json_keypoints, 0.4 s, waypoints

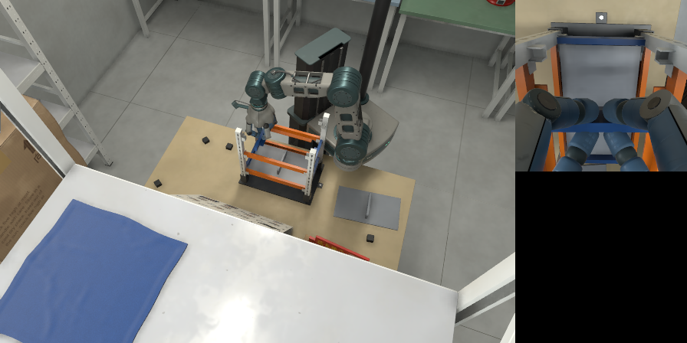R -124 -334 258, 3 2 -100, 24 97 2, 14, tips 0 -16 157, 16 0 157, 0 17 157, -17 0 157. Base. Camera 629 -901 1481, -43 31 -85, 63 78 -4
{"arm": {"points": [-127.3, -336.0, 378.1, -128.3, -350.6, 257.8, -120.2, -317.4, 258.5], "thumb": [0.0, -16.3, 156.5], "index": [15.8, 0.0, 157.1], "middle": [0.0, 17.0, 156.9], "ring": [-16.6, 0.0, 157.0]}, "base": [0.0, 0.0, 0.000]}

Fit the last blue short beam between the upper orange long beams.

{"arm": {"points": [-148.7, -346.4, 368.8, -149.8, -354.4, 248.7, -142.5, -335.7, 249.0], "thumb": [0.0, -4.3, 150.6], "index": [-3.6, 0.0, 146.0], "middle": [0.0, -2.1, 145.8], "ring": [3.1, 0.0, 145.7]}, "base": [0.6, 0.0, 0.001]}
